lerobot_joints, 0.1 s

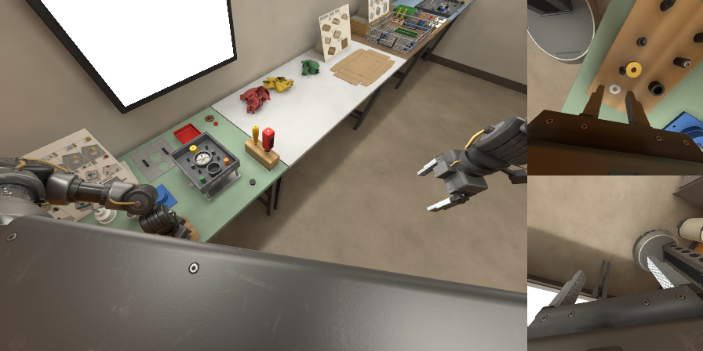R joints 115 64 -122 118 -77 5 -125, 419 -440 1128, 0 0 -100, -100 6 0, 110. L joints 49 61 -109 123 -47 -44 120, 231 357 855, 0 0 -100, 31 95 0, 38. Torso joints 914. Base. Camera 117 10 1595, 51 8 -86, 15 -99 0
{"right_j1.pos": 114.9, "right_j2.pos": 64.4, "right_j3.pos": -122.2, "right_j4.pos": 118.3, "right_j5.pos": -76.9, "right_j6.pos": 5.0, "right_j7.pos": -124.9, "right_grip.pos": 100, "left_j1.pos": 49.1, "left_j2.pos": 61.0, "left_j3.pos": -109.3, "left_j4.pos": 122.8, "left_j5.pos": -47.0, "left_j6.pos": -44.2, "left_j7.pos": 119.7, "left_grip.pos": 35, "t1.pos": 914.4, "forward.pos": 0.0, "left.pos": 0.0, "turn_left.pos": 0.0}

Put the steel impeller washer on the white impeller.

{"right_j1.pos": 114.9, "right_j2.pos": 64.4, "right_j3.pos": -122.2, "right_j4.pos": 118.3, "right_j5.pos": -76.9, "right_j6.pos": 5.0, "right_j7.pos": -124.9, "right_grip.pos": 100, "left_j1.pos": 47.5, "left_j2.pos": 60.1, "left_j3.pos": -109.1, "left_j4.pos": 120.5, "left_j5.pos": -44.7, "left_j6.pos": -44.1, "left_j7.pos": 117.5, "left_grip.pos": 35, "t1.pos": 914.3, "forward.pos": 0.0, "left.pos": 0.1, "turn_left.pos": 0.0}
